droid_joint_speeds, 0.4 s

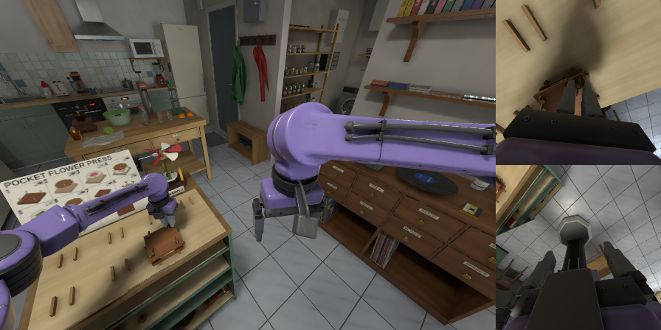R joints 152 41 67 119 -7 -108 102, 340 -114 1227, 0 0 -100, 0 -100 0, 94. L joints 98 32 63 65 -49 -86 -135, 624 248 938, 0 0 -100, -15 -99 0, 16. Torso joints 803. Camera 138 -12 1536, 81 -11 -57, -14 -99 0

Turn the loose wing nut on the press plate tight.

[0.00, 0.00, 0.00, 0.00, 0.00, 0.00, 0.00, 0.00, 0.31, 0.06, -0.07, 0.19, 0.21, -0.20, 0.87, 0.83, 0.001]
